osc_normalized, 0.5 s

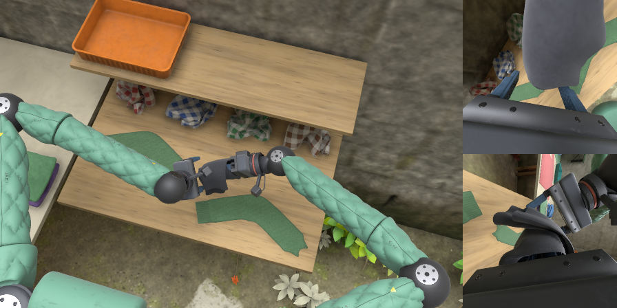R 636 -81 265, -24 89 -38, -33 29 90, 12. L 632 -32 230, 63 -14 -76, -74 -42 -53, 80. Base. Camera -19 -317 1705, 45 12 -89, 28 -96 1

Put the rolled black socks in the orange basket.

[0.000, 0.000, 0.000, 0.000, 0.000, 0.000, 0.79, 0.031, -0.109, 0.057, -0.012, 0.002, 0.000, -0.46, 0.000, 0.000, 0.000]
